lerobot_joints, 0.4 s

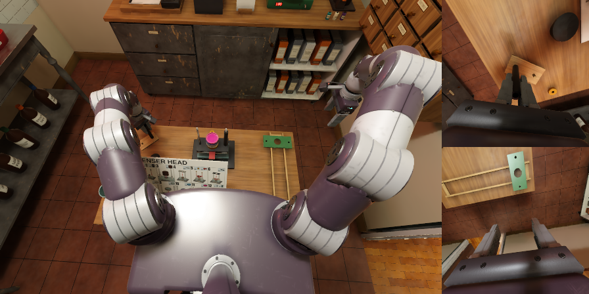R joints 27 31 30 68 0 51 64, 481 -402 313, 0 0 -100, 100 -1 0, 67. L joints 26 73 20 49 0 38 31, 516 408 90, 0 0 -100, -84 54 0, 17. Torso joints 838. Base. Head 3 63. Camera 7 3 934, 45 2 -89, 5 -100 0
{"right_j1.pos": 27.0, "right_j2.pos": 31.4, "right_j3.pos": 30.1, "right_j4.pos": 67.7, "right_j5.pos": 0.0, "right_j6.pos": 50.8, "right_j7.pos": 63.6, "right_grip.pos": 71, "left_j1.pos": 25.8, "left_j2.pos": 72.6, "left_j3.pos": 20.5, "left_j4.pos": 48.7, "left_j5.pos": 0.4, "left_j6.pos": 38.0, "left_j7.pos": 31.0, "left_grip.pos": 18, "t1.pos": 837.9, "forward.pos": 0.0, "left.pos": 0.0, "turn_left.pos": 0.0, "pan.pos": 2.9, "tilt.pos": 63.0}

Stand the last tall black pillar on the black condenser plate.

{"right_j1.pos": 27.1, "right_j2.pos": 31.4, "right_j3.pos": 30.2, "right_j4.pos": 67.8, "right_j5.pos": 0.0, "right_j6.pos": 50.8, "right_j7.pos": 63.6, "right_grip.pos": 71, "left_j1.pos": 25.4, "left_j2.pos": 64.5, "left_j3.pos": 22.5, "left_j4.pos": 54.5, "left_j5.pos": 0.4, "left_j6.pos": 38.1, "left_j7.pos": 31.5, "left_grip.pos": 0, "t1.pos": 838.0, "forward.pos": -0.1, "left.pos": 0.1, "turn_left.pos": 0.0, "pan.pos": 2.9, "tilt.pos": 62.9}
